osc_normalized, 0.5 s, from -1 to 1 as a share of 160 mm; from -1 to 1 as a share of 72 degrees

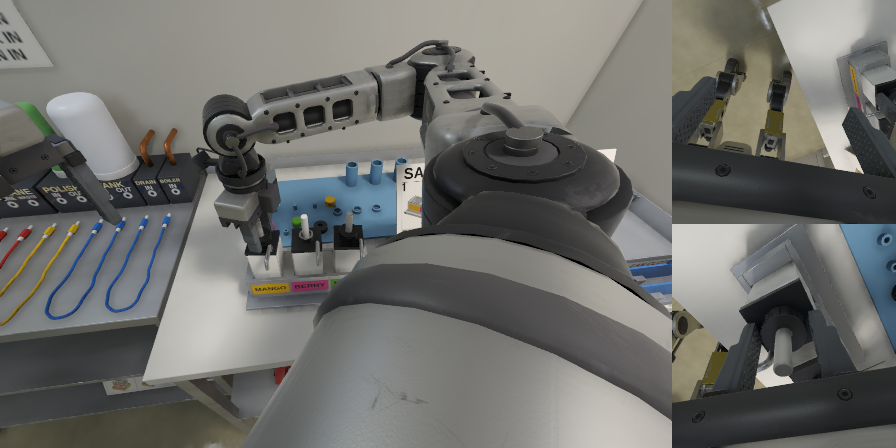R 363 -297 162, 0 0 -100, 28 -96 0, 42. L 396 -78 334, 0 0 -100, 0 -100 0, 110. Base. Head -61 46. Camera 80 -70 537, 34 -61 -72, -87 -49 0

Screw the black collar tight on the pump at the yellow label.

[0.004, 0.002, 0.001, -0.001, 0.000, 0.312, 0.23, 0.000, 0.000, 0.000, 0.000, 0.000, 0.000, -1.00, 0.000, 0.000, 0.000, 0.000, 0.000]
